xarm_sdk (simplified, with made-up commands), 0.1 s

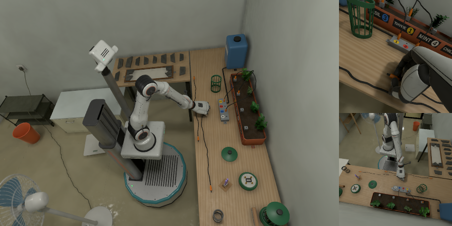R 473 345 -2, -2 23 -97, 99 10 0, 0, tips 25 51 154, 26 79 157, 9 62 105, -14 57 93, -30 55 84. Base. Camera 503 -638 1402, -18 55 -81, 98 10 -14
arm.set_servo_cartesian([472.7, 345.1, -2.1, 179.8, -13.6, 96.1])
arm.set_gripper_position(0)
arm.move_thumb(24.6, 50.5, 154.3)
arm.move_index(26.4, 79.4, 156.7)
arm.move_middle(8.8, 61.5, 104.6)
arm.move_ring(-14.2, 56.9, 93.2)
arm.move_little(-30.2, 55.5, 84.2)
base.move(0.0, 0.0, 0.0)

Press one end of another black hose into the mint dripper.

arm.set_servo_cartesian([472.7, 345.2, -2.3, 179.8, -13.6, 96.1])
arm.move_thumb(27.6, 75.5, 140.3)
arm.move_index(30.4, 56.4, 140.7)
arm.move_middle(8.8, 61.5, 100.0)
arm.move_ring(-14.2, 56.7, 89.6)
arm.move_little(-29.1, 55.5, 80.4)
